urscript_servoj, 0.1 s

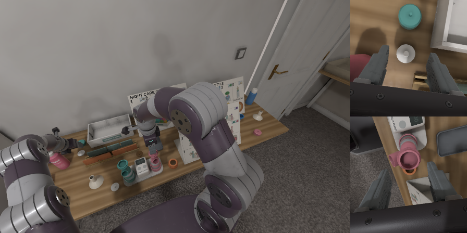R joints -21 5 27 101 0 46 114, 394 -61 247, 2 0 -100, 100 -5 2, 58. L joints 19 62 6 67 27 21 137, 656 357 92, 47 -1 -88, -1 -100 1, 61. Torso joints 753. Base. Camera 19 -29 811, 65 -27 -71, -38 -93 0
servoj([-0.3680, 0.0899, 0.4660, 1.7636, -0.0061, 0.7976, 1.9950]) # right
rq_move(96) # right
servoj([0.3338, 1.0875, 0.0996, 1.1609, 0.4749, 0.3694, 2.3922]) # left
rq_move(90) # left
set_torso([0.753])
set_base([0.000, 0.000, 0.0000])

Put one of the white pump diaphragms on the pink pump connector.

servoj([0.3339, 1.0955, 0.1039, 1.1545, 0.4872, 0.3564, 2.3775]) # left
